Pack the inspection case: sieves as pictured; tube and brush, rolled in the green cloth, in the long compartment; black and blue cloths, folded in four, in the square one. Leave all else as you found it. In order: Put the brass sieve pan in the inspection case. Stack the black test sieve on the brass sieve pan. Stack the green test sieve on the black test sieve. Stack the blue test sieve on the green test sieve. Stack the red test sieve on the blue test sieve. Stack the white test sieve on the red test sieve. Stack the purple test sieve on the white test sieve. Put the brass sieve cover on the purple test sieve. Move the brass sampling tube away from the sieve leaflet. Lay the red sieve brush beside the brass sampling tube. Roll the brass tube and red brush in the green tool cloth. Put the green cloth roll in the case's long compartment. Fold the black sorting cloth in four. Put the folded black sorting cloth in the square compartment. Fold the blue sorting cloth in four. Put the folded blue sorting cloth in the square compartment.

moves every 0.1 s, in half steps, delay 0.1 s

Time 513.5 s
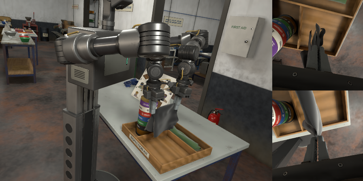C520 R535606457510599505550500414005e519516398 L567606475491600495550500414003e598517532

hold
L501500502
hold
hold
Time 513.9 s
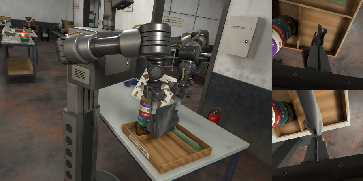C520 R536606457509599505550500414005e519516398 L568606476491599495550500414003e598517532

hold
hold
hold
hold
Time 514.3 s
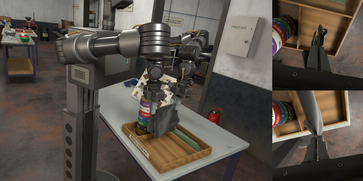C520 R536606457509599505550500414005e519516398 L568606476491599495550500414003e598517532

hold
hold
hold
hold
